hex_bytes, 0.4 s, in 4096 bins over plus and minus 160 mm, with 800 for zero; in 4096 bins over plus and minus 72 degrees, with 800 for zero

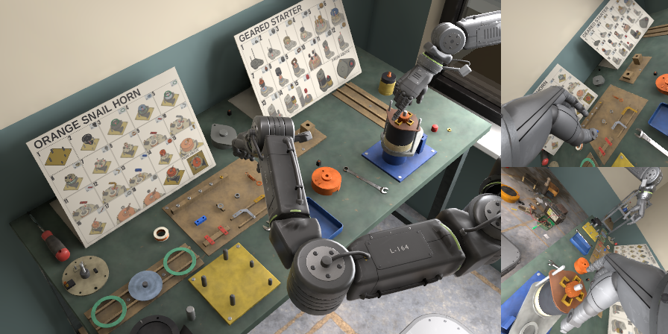R 399 974 1078, -5 100 8, -76 1 -65, 60, tips 13 -10 103, 12 88 104, 5 37 68, -8 34 55, -18 33 50. L 2 893 819, 0 100 0, 44 0 -90, 14, tips 13 -21 104, 13 -58 106, 5 -37 62, -8 -34 55, -18 -33 49. Base. Camera 1164, -1 74 67, 100 1 0

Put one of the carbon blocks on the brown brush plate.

6D062573F81C8169A84E680082280E8097C581B8017FB7C380080080080B7FF8008018077FD800800800D27800800800800800800800800800800800800800800800800800800
